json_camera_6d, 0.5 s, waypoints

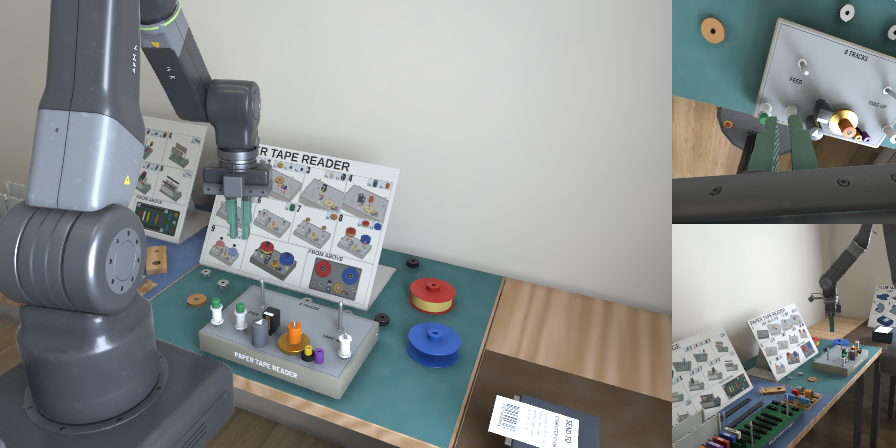R -171 13 964, -4 93 36, 100 5 -3, 10. Base. Camera 1389, 4 -90 -43
{"arm": {"position": [-0.171, 0.013, 0.964], "rotation": [0.044, -0.363, 0.931, 0.998, 0.051, -0.027], "gripper": 0.010}, "base": [0.000, 0.000, 0.000]}

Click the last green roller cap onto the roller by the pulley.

{"arm": {"position": [-0.176, -0.098, 1.058], "rotation": [-0.615, -0.144, 0.776, 0.782, -0.244, 0.574], "gripper": 0.029}, "base": [0.000, 0.000, 0.000]}
